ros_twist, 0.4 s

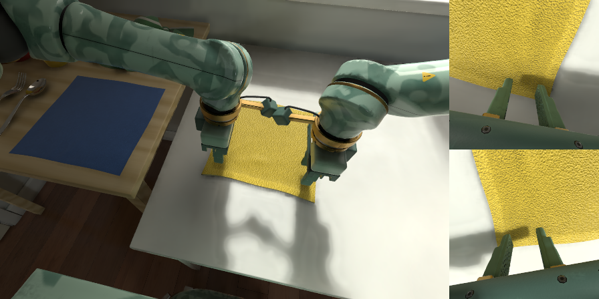R 454 -114 38, -1 0 -100, 100 -1 -1, 36. L 468 74 38, -1 1 -100, -100 1 1, 34. Base. Head 12 57. Camera 215 14 447, 53 11 -84, 20 -98 0

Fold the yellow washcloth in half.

right_twist: {linear: {x: 0.135, y: -0.013, z: 0.011}, angular: {x: -0.01, y: 0.06, z: -0.06}}
right_gripper: {position: 0.036}
left_twist: {linear: {x: 0.134, y: -0.004, z: 0.014}, angular: {x: 0.01, y: 0.06, z: -0.06}}
left_gripper: {position: 0.034}
cmd_vel: {linear: {x: 0.000, y: 0.000}, angular: {z: 0.000}}
head: {pan: 0.00, tilt: 0.00}
